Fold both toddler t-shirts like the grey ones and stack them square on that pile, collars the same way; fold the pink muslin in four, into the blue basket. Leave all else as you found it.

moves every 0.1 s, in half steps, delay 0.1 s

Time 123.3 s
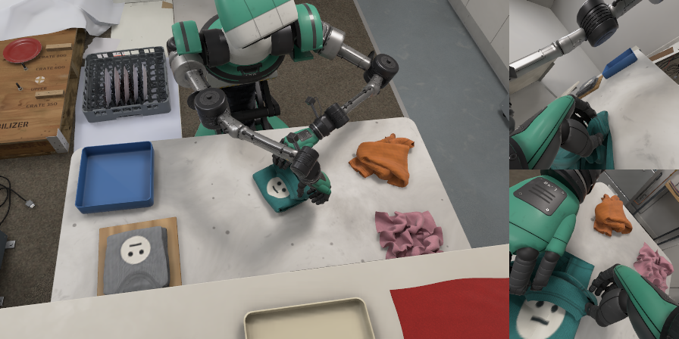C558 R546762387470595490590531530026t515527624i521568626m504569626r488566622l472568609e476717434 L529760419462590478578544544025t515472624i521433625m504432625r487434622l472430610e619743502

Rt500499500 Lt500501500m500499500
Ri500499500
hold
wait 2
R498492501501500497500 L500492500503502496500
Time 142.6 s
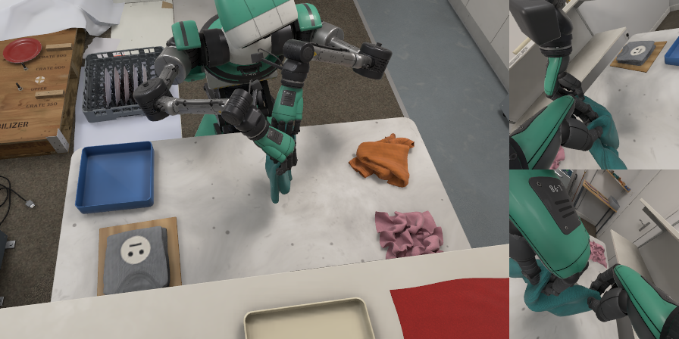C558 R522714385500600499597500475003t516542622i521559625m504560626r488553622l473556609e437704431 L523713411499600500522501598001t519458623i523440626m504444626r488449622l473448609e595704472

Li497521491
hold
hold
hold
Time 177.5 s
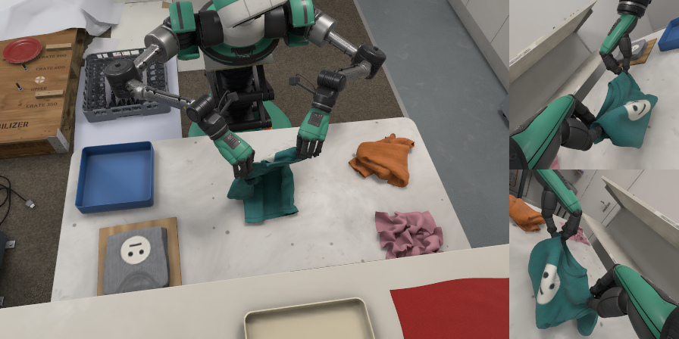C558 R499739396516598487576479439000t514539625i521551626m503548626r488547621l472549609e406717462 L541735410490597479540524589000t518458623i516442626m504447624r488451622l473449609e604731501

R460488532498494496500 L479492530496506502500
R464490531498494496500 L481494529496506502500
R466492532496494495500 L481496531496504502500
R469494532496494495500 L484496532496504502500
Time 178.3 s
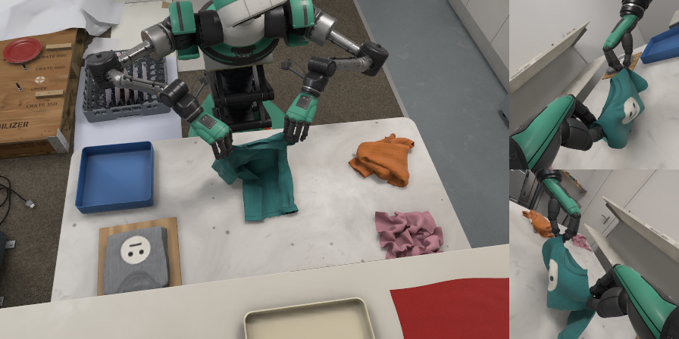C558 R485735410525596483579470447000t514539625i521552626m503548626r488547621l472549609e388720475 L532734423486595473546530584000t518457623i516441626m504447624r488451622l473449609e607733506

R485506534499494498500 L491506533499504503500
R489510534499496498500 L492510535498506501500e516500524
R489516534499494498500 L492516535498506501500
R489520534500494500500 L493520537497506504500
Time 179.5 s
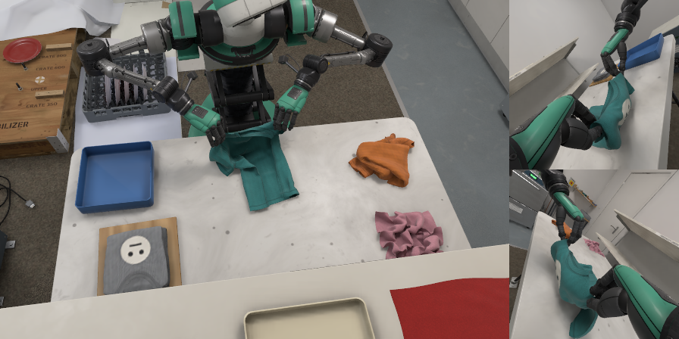C558 R479748430530594485584466457000t514540625i521552626m503548626r488547621l472549609e375724493 L526747444478593469553538576000t518457623i516441627m504447625r488451622l473450609e616737523

R492528521499496498500 L495528522
R494528520499496498500 L496528520500504500500i503524490m500507496
R494530520499496498500 L496530520498504501500l500501500
R492532517499496498500 L496532520i501525490
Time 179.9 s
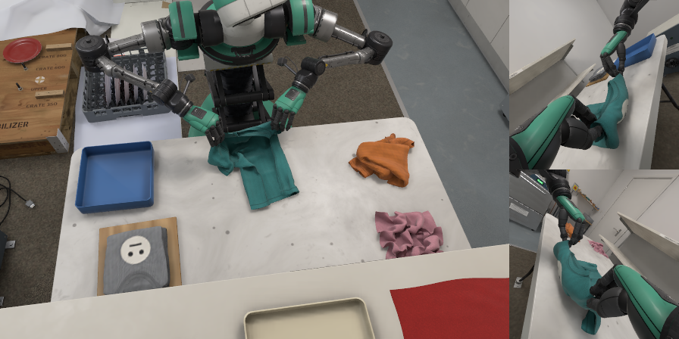C558 R478755435533593485584464460000t514540625i521552626m503548626r488547621l472549609e373724498 L525753448477592469555539574000t521457623i521441627m504449624r488452622l473450609e617739528

R494530516499496498500 L495530518498502501500
R495528513 L496528515498504501500i494525490r500501500
R497526512500496500500 L499526512
R497520508 L500520509501502502500
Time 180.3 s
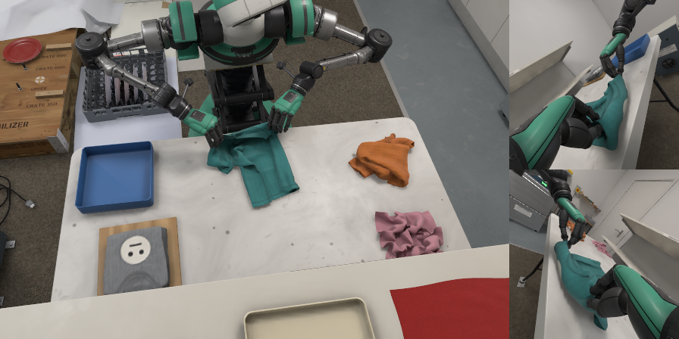C558 R477761438534593485585463462000t514540625i521552626m503548626r488547621l472549609e371724502 L524760452476592468556540573000t520455622i523440628m504452622r488453622l473451609e618740532

R498512505 L498512505i497526489m501503499
R499506503
hold
L501500502
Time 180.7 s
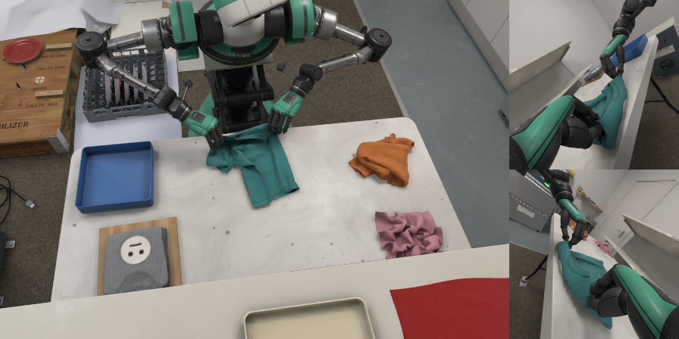C558 R476764439534593485585463463000t514539625i521552626m503548626r488547621l472549609e371724503 L524762453475591468556540572000t520455622i524441628m505452622r488453622l473451609e618741534

hold
Lt499475487i495525490
Rt503523489i499489495m501498497r499506501l499506501 Lt497485493i496516494m500497501r499494501l498494501
Rt502500498i500508501m500513500r499513501l498515501 Lt496507500i497500498m499485503r499485501l498486501
Rt501483500i500518500m501525502r499523501l500521500 Lt495522502i499489498m499480503r499477500l499478501
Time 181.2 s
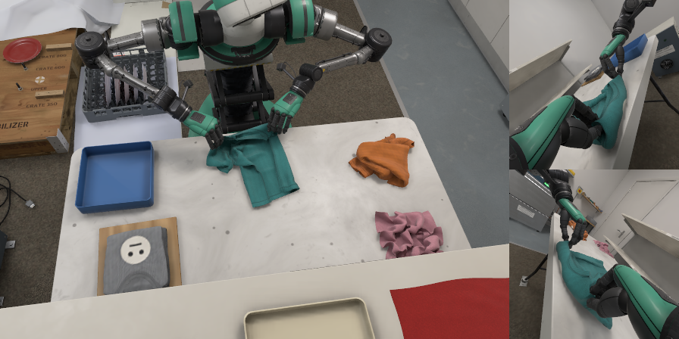C558 R476764439534593485585463463000t514540624i522553626m503550625r487550622l471552610e371724503 L524763453475591468556540572000t520455622i522440628m505451623r488450622l472448610e618741534

Rt500478501i499518500m501521501r500518500 Lt495525502i499486499m500482502r500483499l501481500
Rt500480501i499516499m501513499r501509499 Lt497521501i499487498m500486500r501491499
Rt500492500i500507499r501506499l501506499 Lt499508500i500495499m500493500r501494500l501494499
Ri500502499m500501499 Lt500501500m500497500r500496500
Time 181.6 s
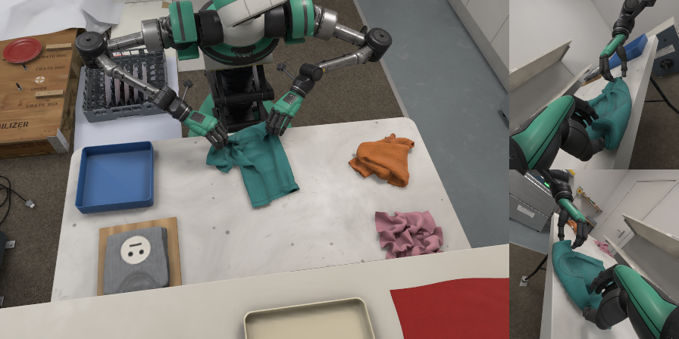C558 R476764439534593485585463463036t515521625i521572626m504572625r488569622l472571610e371724503 L524763453475591468556540572036t515479624i521427625m504429625r488431622l472427610e618741534

Rt500501500
hold
Rl500501500
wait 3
R500494500 L500494500
R498488501 L500488500501500497500
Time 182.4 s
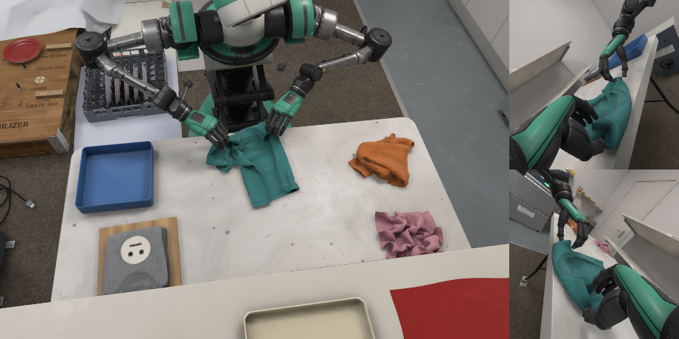C558 R476764439534593485585463463036t515521625i521573625m504572625r488573622l472575609e371724503 L524762453475592468556540573036t515479624i521427625m504428625r487427622l472425609e618741534

R496482500501500502500 L500480500
R494476501502500504500 L502476499503500496500
R496470500503502505500 L503470501505500496500
R496468500503502505500 L503468501505500496500e499482485
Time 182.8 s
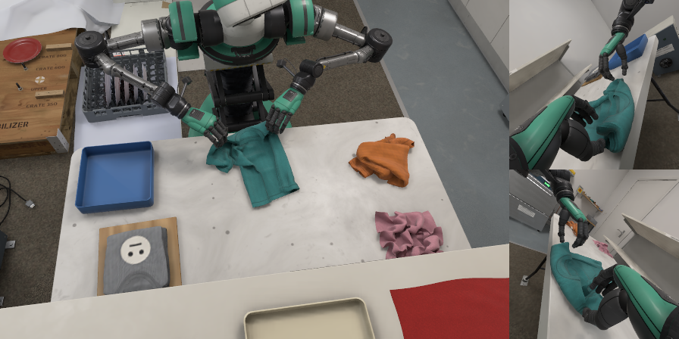C558 R475758439531594486586466463036t515521625i521573625m504572625r488573622l472575609e371724503 L524757453478593470557537573036t515479624i521427625m504428625r487427622l472425609e618739531

R496470500504502505500 L504468500505500497500
R497472499503502505500 L504472500505500497500
R500476500503502505500 L504478500505500496500
R500480500503502505500 L504482500505500496500
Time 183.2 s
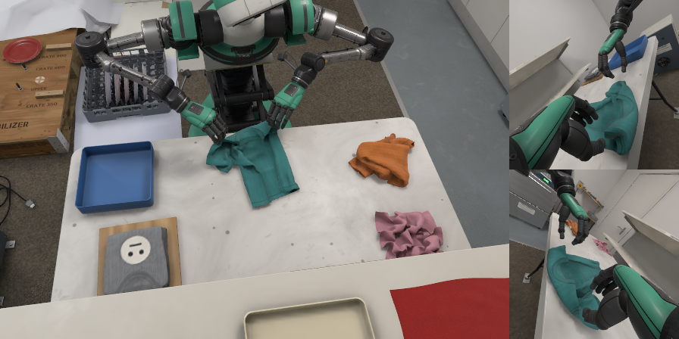C558 R474753439528595488587469461036t515521625i521573625m504572625r488573622l472575609e371723502 L525752453479594473558534574036t515479624i521427625m504428625r487427622l472425609e618737529

R501486497503502507500 L506486499506500495500
R502488495503504507500 L507490497506498495500
R505490491503506505500 L506492490506496495500
R507490488503506505500 L507492488506496495500
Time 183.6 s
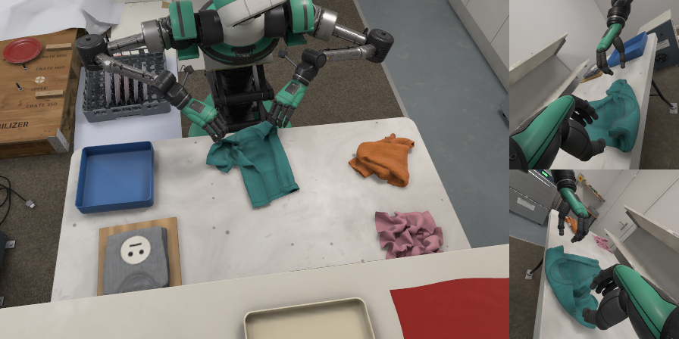C558 R475750438523597489587475458036t515521625i521573625m504572625r488573622l472575609e373723499 L526749452483596477558528576036t515479624i521427625m504428625r487427622l472425609e617735526

R508492480505506506500 L511494481506494495500
R513492476505506506500e518494463 L514494478507494497500
R515492471503506507500 L514494473507496497500
R515492466503506507500 L514494469506496495500
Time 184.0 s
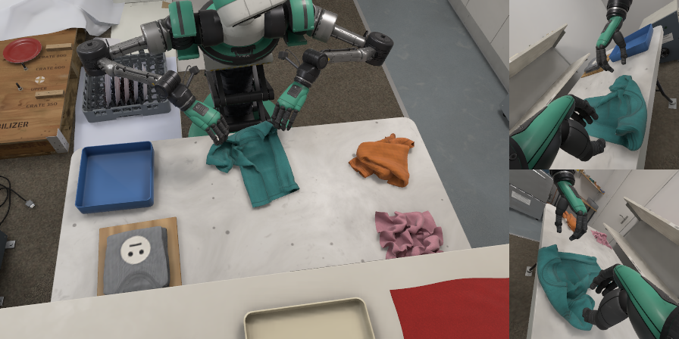C558 R477749434518598492586480453036t515521625i521573625m504572625r488573622l472575609e376723492 L529748448487598482556522580036t515479624i521427625m504428625r487427622l472425609e616735522

R518494463503506505500 L514494465506496495500
R521492459503506505500 L517496461506494495500
R522492454503506505500 L518496458506494495500
R525494450503506507500 L519496456506496495500
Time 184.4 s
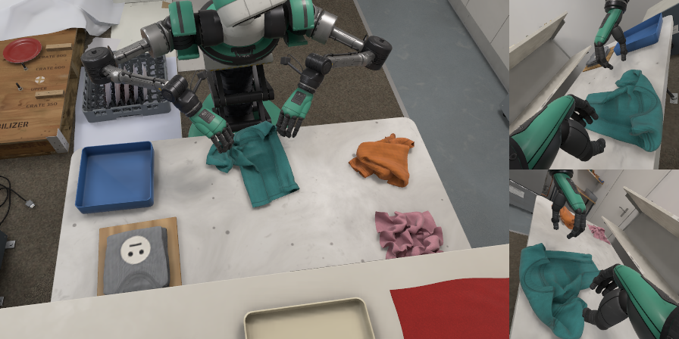C558 R481747425513599494585486449036t515521625i521573625m504572625r488573622l472575609e382722483 L533747441491599487554516583036t515479624i521427625m504428625r487427622l472425609e613735516

R528496447503506507500e545490450 L521494450506496495500
R528494442503506505500e547488454 L522496448505494496500e484490470
R529494440503506505500e550490456 L523496445505494496500e482488471
R533494438503506505500e556490456 L524494442506496495500e478488468
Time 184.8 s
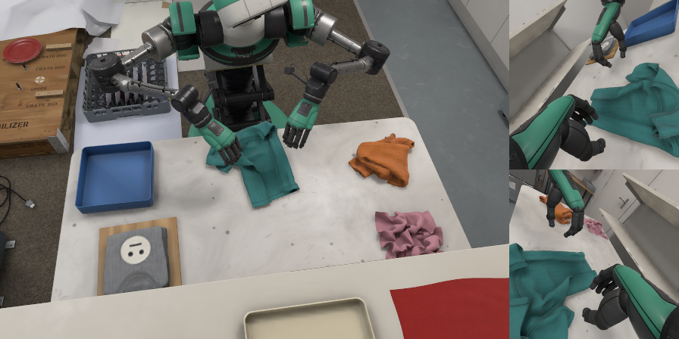C558 R487747413508600497583491445036t515521625i521573625m504572625r488573622l472575609e392721472 L538747430495600492551510585036t515479624i521427625m504428625r487427622l472425609e610734509

R535496435503508505500e563490455 L525498440506496495500
R536498432503506505500e563490461 L524500438505496496500
R534498435503506505500 L524498442505496496500
R530496446501506506500 L522496448505496496500
